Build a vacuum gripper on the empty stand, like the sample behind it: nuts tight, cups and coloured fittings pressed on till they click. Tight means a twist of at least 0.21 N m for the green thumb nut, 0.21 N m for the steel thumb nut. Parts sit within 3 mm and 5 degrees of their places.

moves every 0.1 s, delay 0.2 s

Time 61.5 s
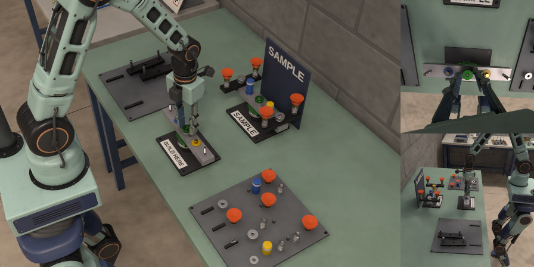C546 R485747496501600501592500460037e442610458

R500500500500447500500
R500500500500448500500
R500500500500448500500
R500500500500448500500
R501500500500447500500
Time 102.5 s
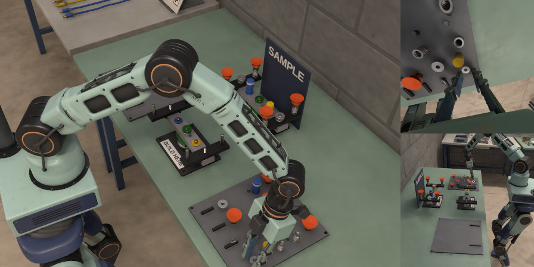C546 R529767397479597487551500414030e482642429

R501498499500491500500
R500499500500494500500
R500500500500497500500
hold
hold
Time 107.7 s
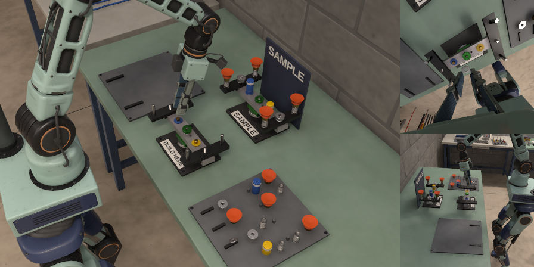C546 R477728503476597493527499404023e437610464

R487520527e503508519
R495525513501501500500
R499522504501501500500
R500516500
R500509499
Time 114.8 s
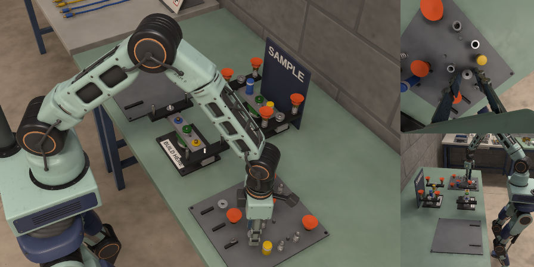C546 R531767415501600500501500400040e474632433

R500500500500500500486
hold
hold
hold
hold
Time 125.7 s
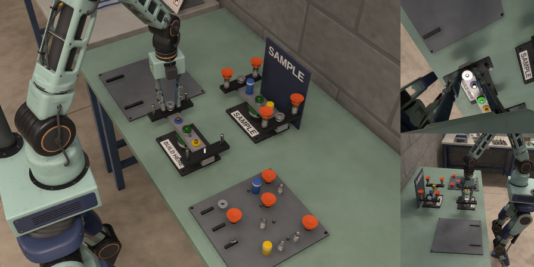C546 R470745520501600501580499561037e439612466

R500500500500447500500
R501500499500447500500
R500500499500448500500
R500500500500448500500
R500501500500448500500
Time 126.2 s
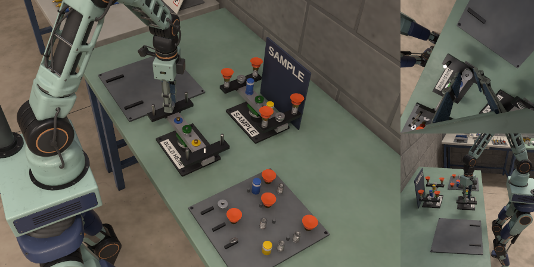C546 R470744519500600501501499600037e445613461

R501500501500460500500
R500500500500481500500
hold
hold
R500500500500501500481
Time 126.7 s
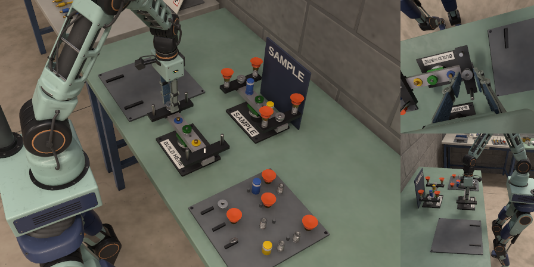C546 R470745519501600501446499584037e449614458

hold
hold
hold
hold
hold
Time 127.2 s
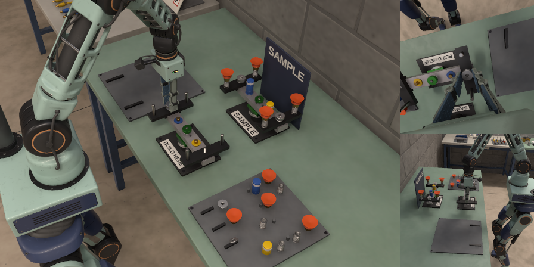C546 R470745520501600501447499585029e449614459

R500500500500512500500
R500500500500533500500
R500500500500548500500
R500500500500553500500
R500500500500553500500
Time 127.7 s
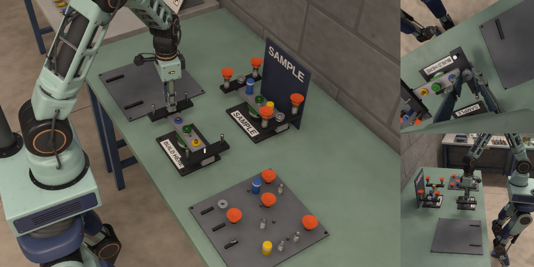C546 R470745520501600501487499599029e446613461

R500500500500553500500
R500500500500552500500
R500500500500553500500
R500500500500552500500
R500499500500552500500
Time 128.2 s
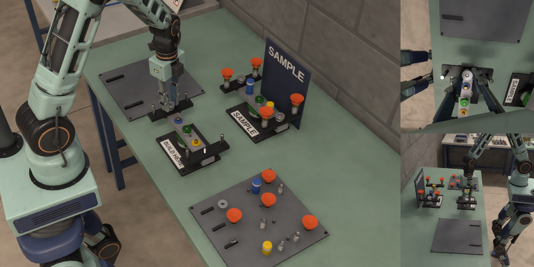C546 R471745520500600501577499563029e440612465

R500499500500552500500
R500499500500553500500e486499509
R500499500500552500500
R500499500500552500500
R500499500500552500500
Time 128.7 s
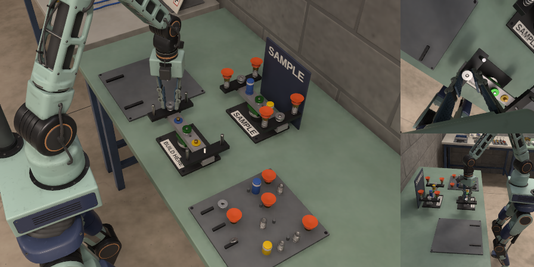C546 R471745519500600501591500459029e434612470

R499499500500553499500
R499499500500553500500
R500499500500552500500
R500499500500553500500
R499499500500553500500
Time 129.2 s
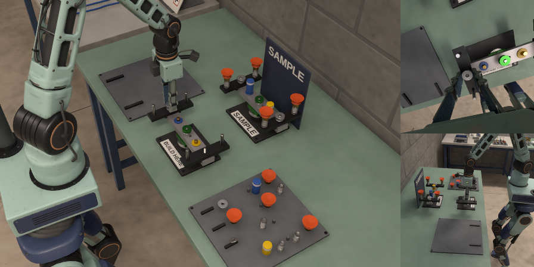C546 R471745519500600501515501401029e429612474

R499499500500553500500
R499499500500552500500
R499499500500552500500
R499499500500552500500
R499499500500553500500
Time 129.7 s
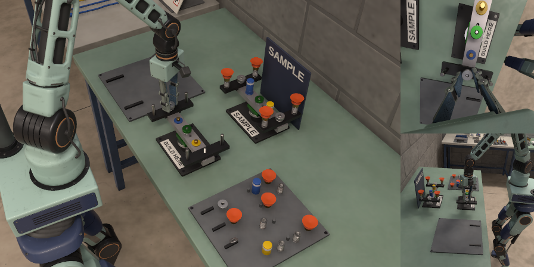C546 R471745519500600501431501427029e423613478

R499499500500551500500
R499498501500541500500
R499498501500520500500
hold
hold
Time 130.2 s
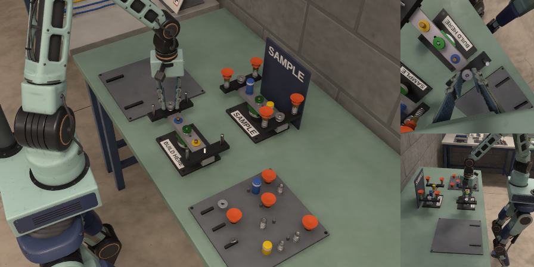C546 R471745519501600501400501497029e419614483

R499498500500499500510
R499498500500499500508
hold
hold
R501501500500496500500
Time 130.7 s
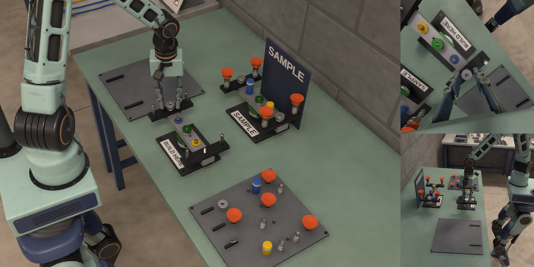C546 R470744519501600501400501497037e418614482

R500501500500478500500
R500500500500458500500
R501500500500449500500
R501500500500447500500
R500500500500447500500
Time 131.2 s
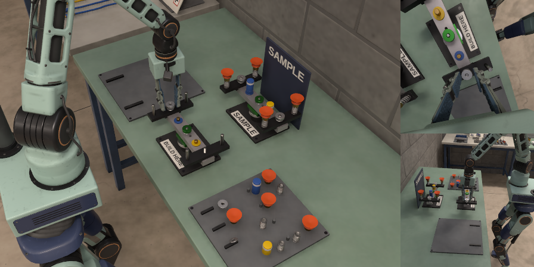C546 R471745520501600501422501437037e422613479

R499500500500448500500e508498494
R500500500500448500500
R500500500500447500500
R501500499500448500500
R500500500500448500500
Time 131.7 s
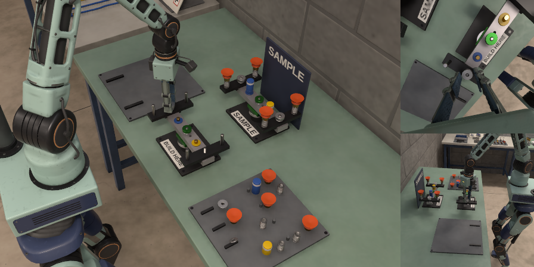C546 R470745520501600501501501400037e427612475

R500500500499449500500
R500500500499447500500
R500500500500447501500
R500500500500448501500
R500500500500447500500
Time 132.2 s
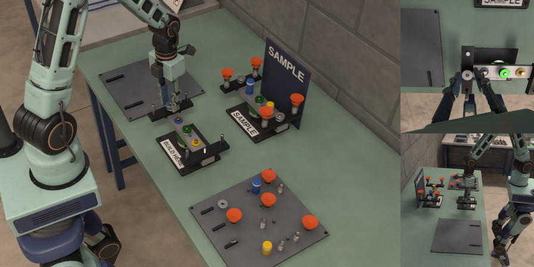C546 R471745520500600501585500447037e433611471

R500500500500448500500
R500500500500447500500
R500500500500447500500
R500500500500448500500
R500500500500448500500
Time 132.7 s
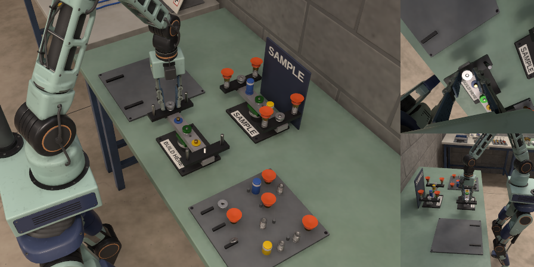C546 R471745520501600501590499544037e439612467

R500500500500447500500
R500500500500448500500
R500500500500448500500
R500500500500447500500
R500500499500447500500e510503493
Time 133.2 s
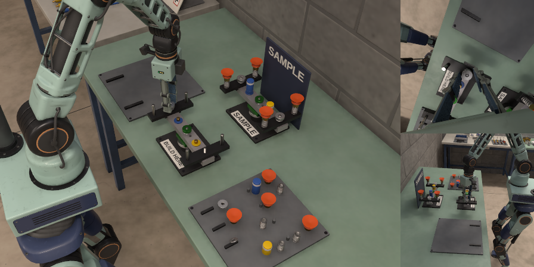C546 R470745520501600501512499599037e445613462

R500500500500451500500
R500500500500470500500
hold
hold
R500500500500500500481
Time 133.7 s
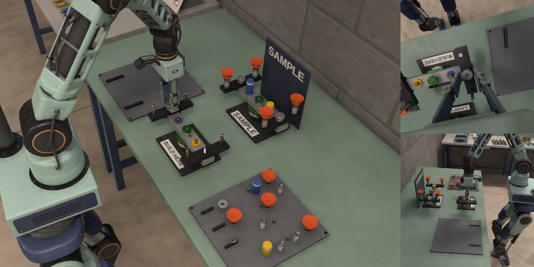C546 R471745519501600501447499585037e449614459

hold
hold
hold
hold
R500500500
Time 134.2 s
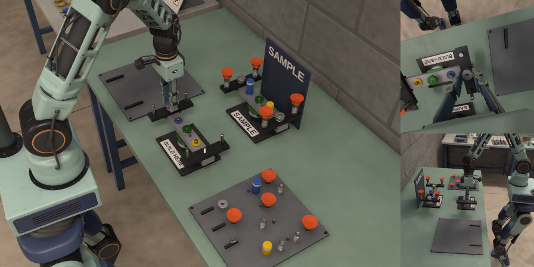C546 R470745520501600501447499585029e449614459

R500500500500504500500
R500500500500523500500
R500500500500542500500
R500500500500550500500
R500500500500552500500
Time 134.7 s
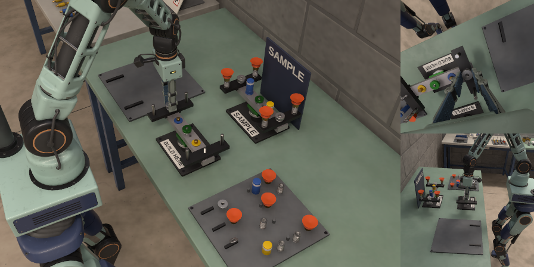C546 R471745520501600501488499599029e446613460

R500500500500552500500
R500500500500553500500
R500500500500552500500
R500500500500552500500
R500500500500552500500
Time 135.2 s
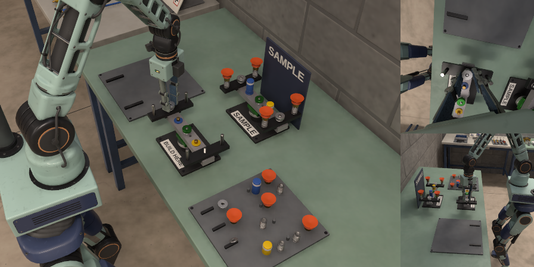C546 R471745519500600501571499571029e440612465

R500500500500552500500
R500500500500553500500
R500500500500552500500
R500500500500553500500
R500500500500552500500
